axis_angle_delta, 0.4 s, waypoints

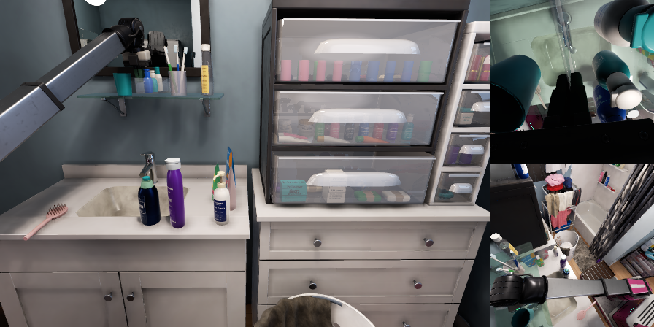R 328 881 487, 2 18 -98, 100 0 2, 2. Camera 742 -258 494, 1 95 -31, 100 -1 1

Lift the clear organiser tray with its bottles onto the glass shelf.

position: 0.0 0.3 -0.1; rotation: 0.42 -0.90 -0.09 0.3; gripper: 0.0
